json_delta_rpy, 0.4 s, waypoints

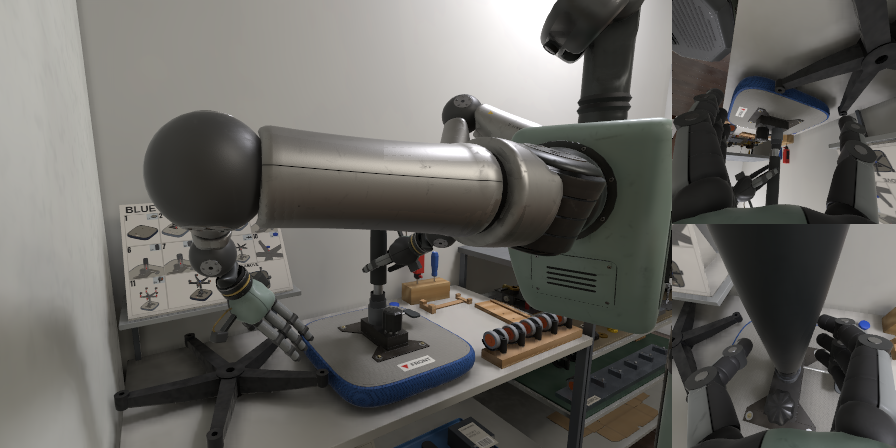R 561 -103 277, 85 -5 -52, -5 -100 2, 75, tips 0 -47 145, 23 45 146, 0 46 147, -23 46 147. L 523 291 223, 7 -54 -84, 99 13 0, 126, tips 0 76 145, 23 -74 147, 0 -74 147, -23 -74 147. Base. Camera -57 690 568, 69 -70 -17, -71 -70 -2

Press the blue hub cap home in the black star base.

{"right": {"position": {"x": -29.0, "y": 1.6, "z": 157.9}, "grip": 0.60, "thumb": {"thumb_x": 0.0, "thumb_y": -0.2, "thumb_z": -0.1}, "index": {"index_x": 0.0, "index_y": 0.4, "index_z": 0.0}, "middle": {"middle_x": 0.0, "middle_y": 0.0, "middle_z": -0.3}, "ring": {"ring_x": 0.0, "ring_y": 0.9, "ring_z": -0.2}}, "left": {"position": {"x": -0.2, "y": 0.0, "z": 0.1}}}
